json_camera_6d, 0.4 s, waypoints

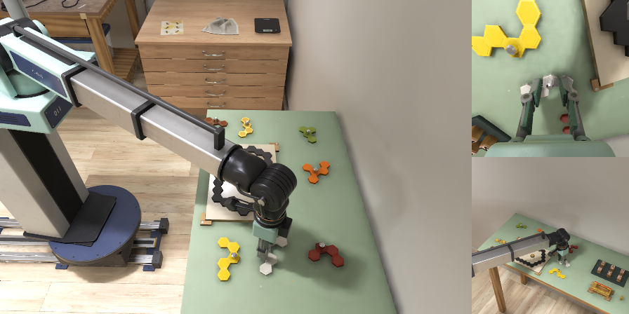R 73 216 797, 0 70 72, 41 -66 64, 32. Base. Camera 1606, 0 -70 -72
{"arm": {"position": [0.073, 0.216, 0.797], "rotation": [-0.914, -0.291, 0.282, 0.406, -0.657, 0.636], "gripper": 0.032}, "base": [0.000, 0.000, 0.000]}

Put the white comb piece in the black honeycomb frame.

{"arm": {"position": [0.073, 0.216, 0.797], "rotation": [-0.918, -0.287, 0.275, 0.397, -0.658, 0.639], "gripper": 0.000}, "base": [-0.001, 0.000, 0.000]}
